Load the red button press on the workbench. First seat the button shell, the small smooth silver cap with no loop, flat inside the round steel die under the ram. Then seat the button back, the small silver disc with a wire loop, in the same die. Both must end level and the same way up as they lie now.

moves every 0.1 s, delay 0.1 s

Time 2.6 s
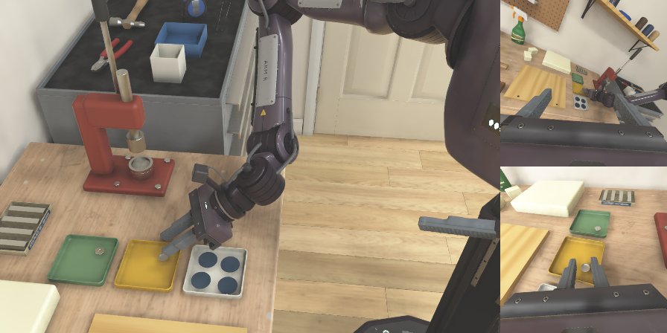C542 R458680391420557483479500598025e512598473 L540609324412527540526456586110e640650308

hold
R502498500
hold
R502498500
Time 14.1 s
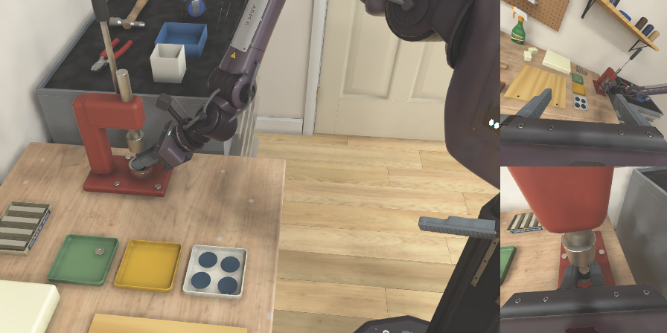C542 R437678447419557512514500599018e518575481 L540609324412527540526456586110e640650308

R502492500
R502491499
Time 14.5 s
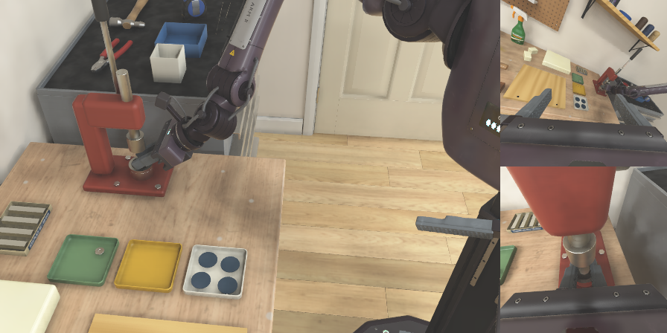C542 R437678447420558512514500599020e519573481 L540609324412527540526456586110e640650308

hold
hold
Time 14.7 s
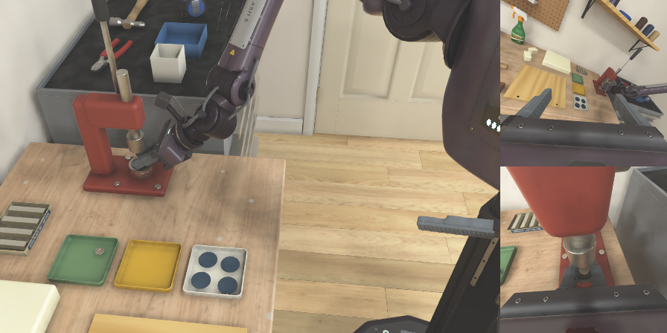C542 R437677447420558512514500599020e519573481 L540609324412527540526456586110e640650308

hold
R504501500
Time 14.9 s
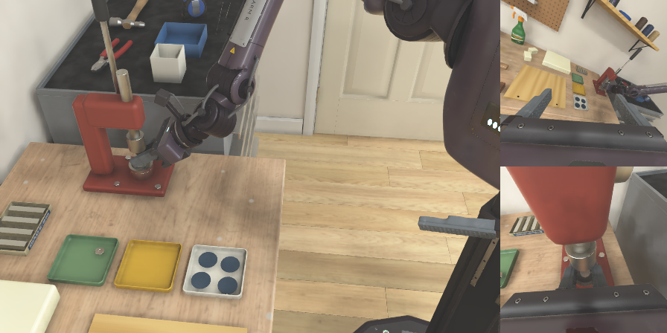C542 R436676446419557512514500599021e519573481 L540609324412527540526456586110e640650308

hold
hold
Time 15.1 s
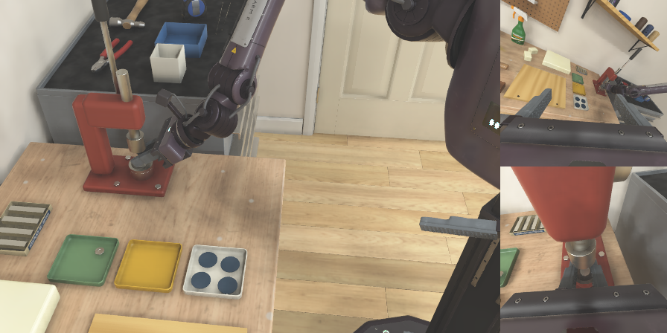C542 R437676446419557512514500599021e519573481 L541609324412527540526456586110e640650308

hold
hold
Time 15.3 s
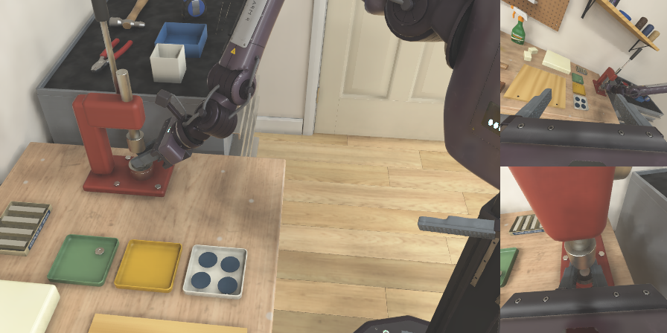C542 R437676447419557512514500599021e519573481 L540609324412527540526456586110e640650308

hold
R502499500
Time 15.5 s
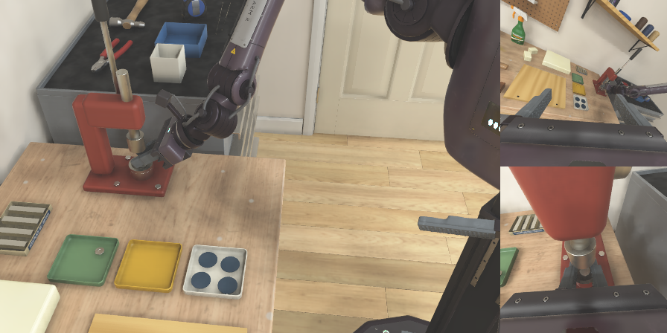C542 R437676447419557512514500599021e519573481 L540609324412527540526456586110e640650308

R502499500
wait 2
R510498496500500500503
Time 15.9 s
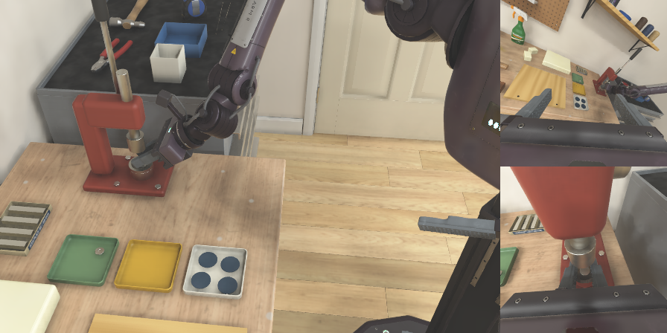C542 R437676447419557512514500599021e519573481 L540609324412527540526456586110e640650308

R518496491
R519495480
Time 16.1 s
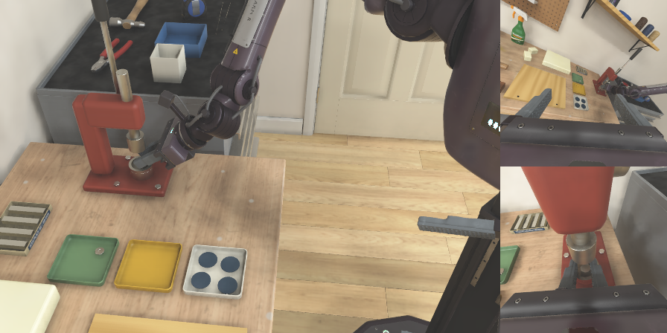C542 R440676445419558512514500599021e519573481 L540609324412527540526456586110e640650308

R515494469500499500500
R507495459500495500500
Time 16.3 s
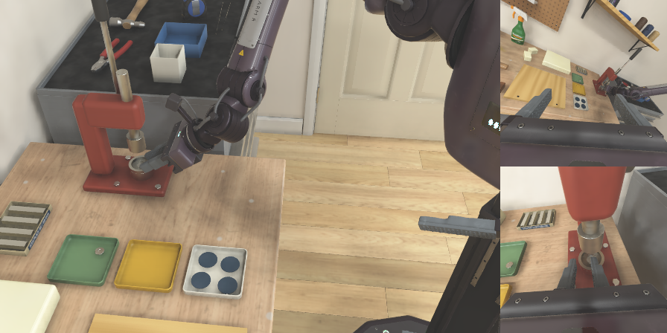C542 R443675440419558511514500599024e519572481 L540609324412527540526456586110e640650308

R499498453500491500500
R491499452500488501500
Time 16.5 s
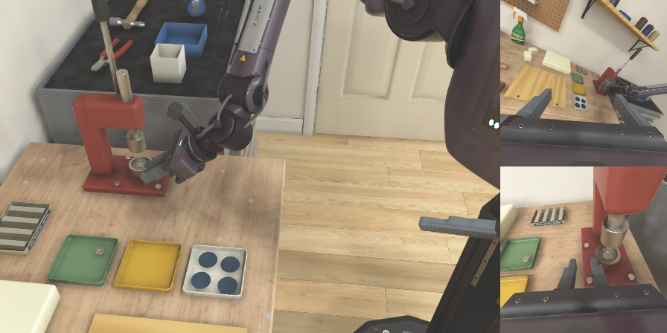C542 R444674431419558507509500600024e518575481 L540609324412527540526456586110e640650308

R487501453500486501500
R485502454500485500500
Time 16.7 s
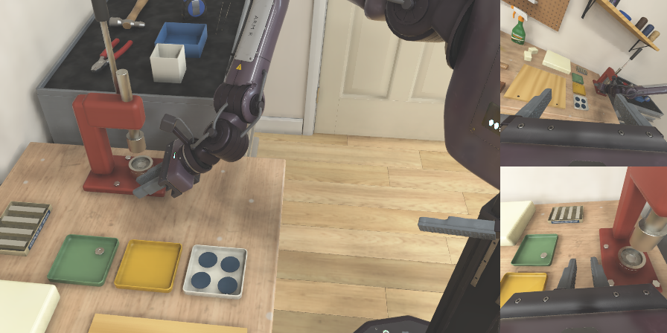C542 R441675420418557500500500600024e516580480 L540609324412527540526456586110e640650308

R483503456500486500500
R483505462500489500500
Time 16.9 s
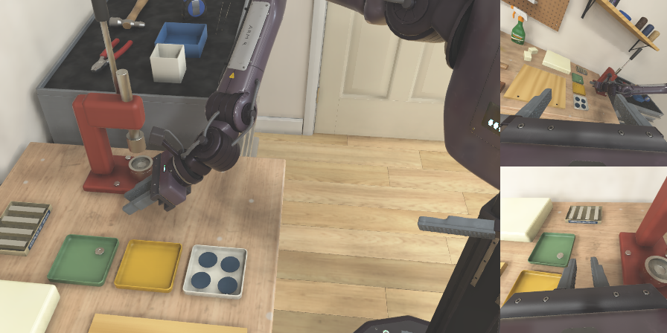C542 R437675410419557491488500599024e515585478 L540609324412527540526456586110e640650308

R483506467500492500500
R486507476
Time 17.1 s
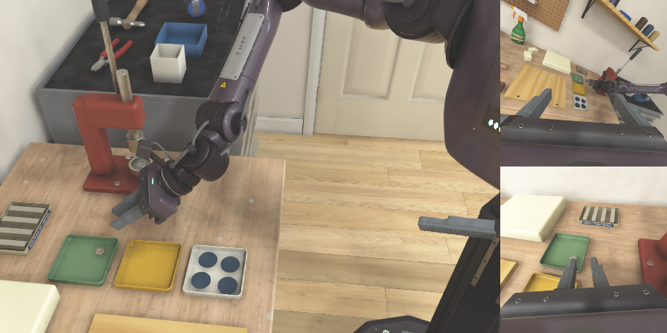C542 R433677402420557485481500598024e513591476 L540609324412527540526456586110e640650308

R489506484e492514487
R493505492e494509490
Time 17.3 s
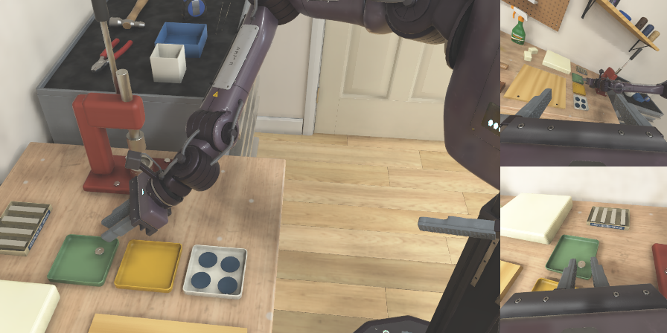C542 R429679397420558483479500598024e511596473 L540609324412527540526456586110e640650308

R495502496
hold
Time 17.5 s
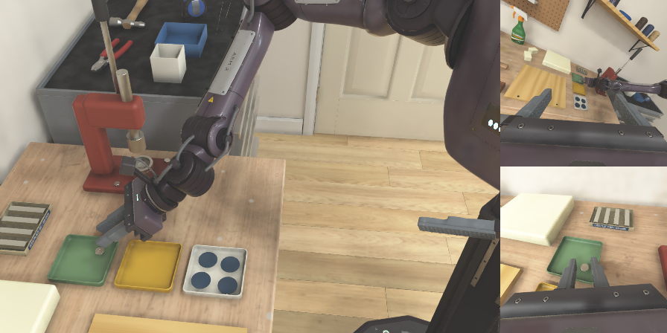C542 R428680396420558483479500598024e510598471 L540609324412527540526456586110e640650308

hold
hold
R501499500
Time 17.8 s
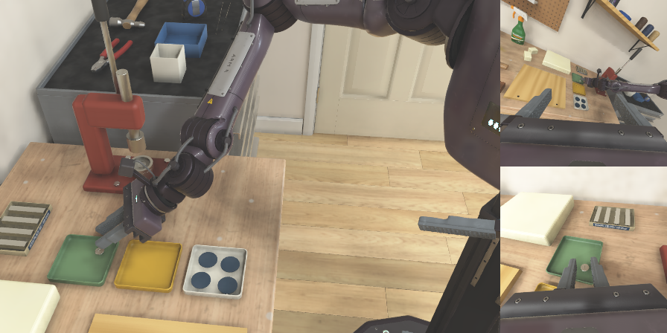C542 R427680396420558483479500598024e510599470 L540609324412527540526456586110e640650309

R500500500
R497507499
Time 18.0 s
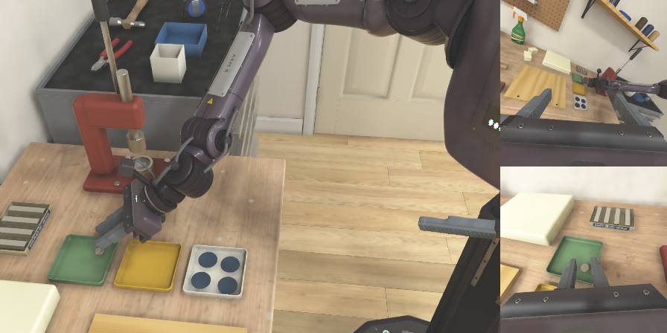C542 R427680396420558483479500598024e510599470 L540609324412527540526456586110e640650309

R493514498
R494515498
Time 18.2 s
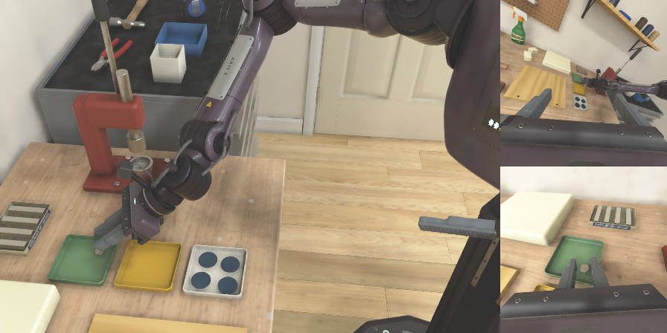C542 R426683395420558483479500598024e510600469 L540609324412527540526456586110e640650309

R496510498
R498506500
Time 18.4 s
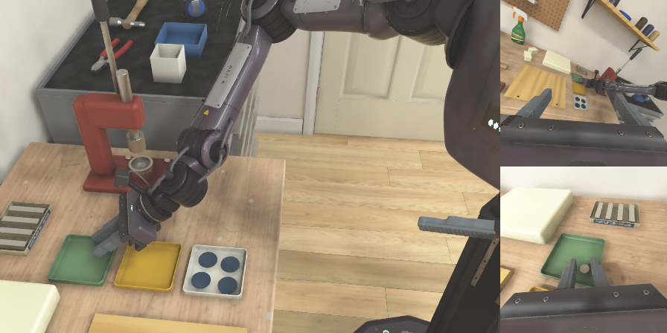C542 R424686395420558483479500598024e509603467 L540609324412527540526456586110e640650308

R500503500
hold
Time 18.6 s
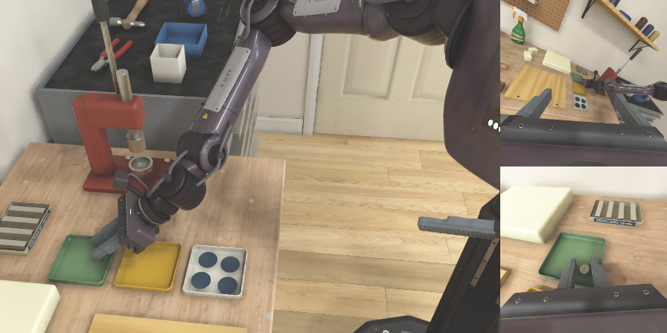C542 R424688395420558483479500598024e509604466 L540609324412527540526456586110e640650308

hold
R502499500500500500497
R502499500500500500496
hold
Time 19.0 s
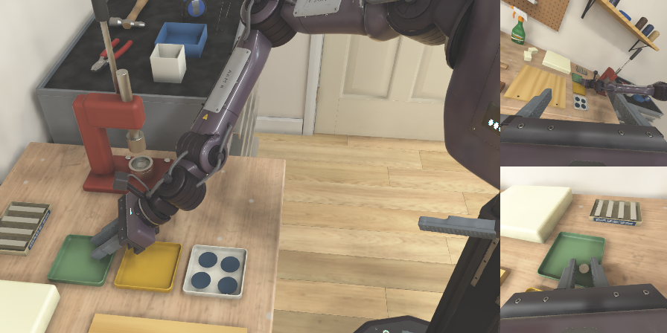C542 R424688395420558483479500598024e509604466 L540609324412527540526456586110e640650309

hold
R501499500500500500497
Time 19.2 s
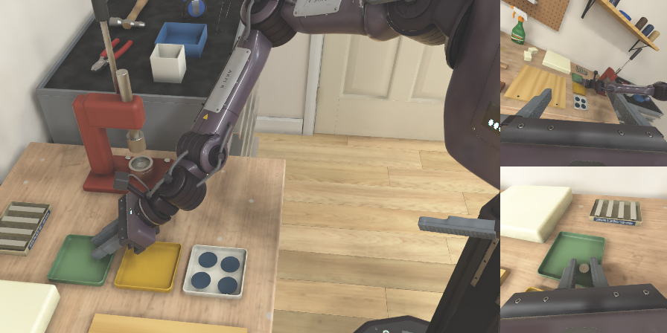C542 R424688395420558483479500598020e509604466 L540609324412527540526456586110e640650309

hold
R501499499500500500497
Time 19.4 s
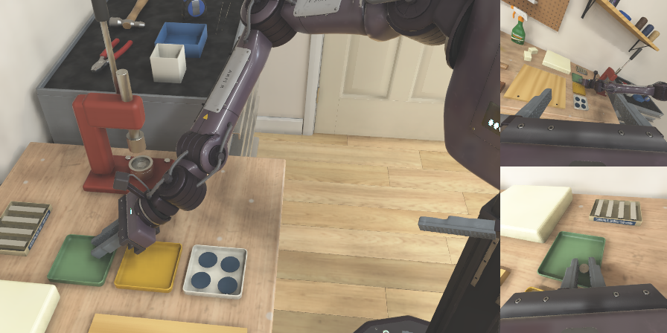C542 R424688395420558483479500598017e509604466 L540609324412527540526456586110e640650309

hold
hold
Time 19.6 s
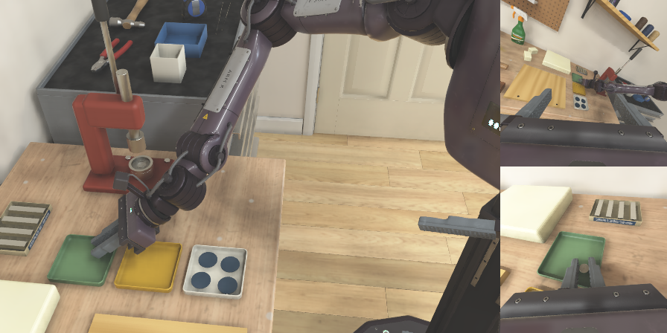C542 R424688395420558483479500598017e509604466 L540609324412527540526456586110e640650309

R501499500500500501496
R501499500500500501509
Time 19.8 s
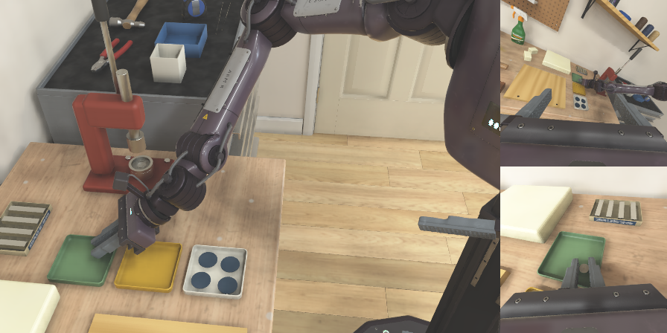C542 R424688395420558483479500598016e509604466 L540609324412527540526456586110e640650309

R501499500500500500500
hold
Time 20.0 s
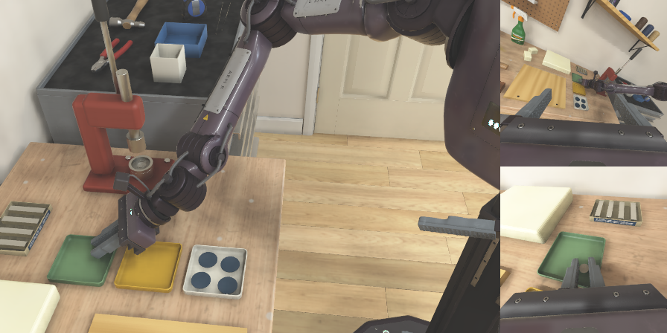C542 R424688395420557483479500598016e509604466 L540609324412527540526456586110e640650309

hold
hold
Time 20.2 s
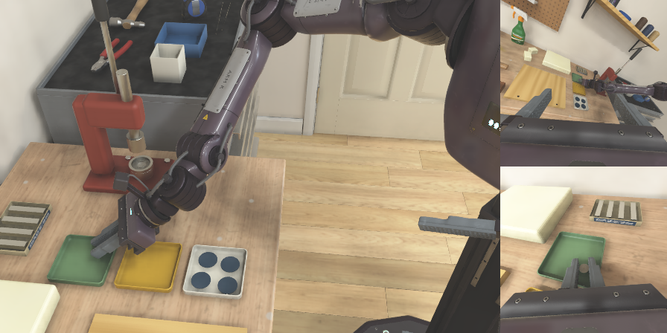C542 R424688395420557483479500598017e509604466 L540609324412527540526456586110e640650309

hold
R503491502
R506482506
